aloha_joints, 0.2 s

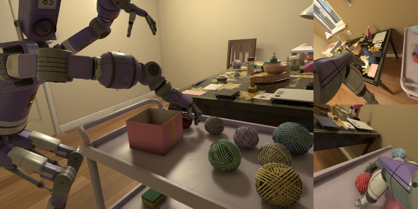R joints -49 133 73 73 70 -46 59, 715 -305 737, 4 14 -99, 95 -31 0, 76, tips 15 1 125, 24 92 126, 7 93 126, -10 40 66. L joints 153 13 -73 75 74 -100 58, 600 -7 1070, 0 0 -100, -100 0 0, 96, tips 15 12 123, 21 -106 124, 4 -106 125, -13 -107 122. Torso joints 223. Camera 573 -1052 1041, 6 95 -29, 99 -9 -9
[2.663, 0.226, -1.268, 1.302, 1.289, -1.749, 1.019, 1.00, 0.015, 0.012, 0.123, 0.021, -0.106, 0.124, 0.004, -0.106, 0.125, -0.013, -0.107, 0.122, -0.853, 2.317, 1.276, 1.271, 1.217, -0.809, 1.030, 0.79, 0.015, 0.001, 0.125, 0.024, 0.092, 0.126, 0.007, 0.093, 0.126, -0.010, 0.040, 0.066, 0.223]

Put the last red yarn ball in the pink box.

[2.663, 0.226, -1.268, 1.302, 1.289, -1.749, 1.019, 1.00, 0.015, 0.012, 0.123, 0.021, -0.106, 0.124, 0.004, -0.106, 0.125, -0.013, -0.107, 0.122, -0.853, 2.316, 1.276, 1.271, 1.216, -0.810, 1.030, 0.72, 0.015, 0.006, 0.125, 0.024, 0.087, 0.126, 0.007, 0.087, 0.126, -0.010, 0.040, 0.065, 0.223]
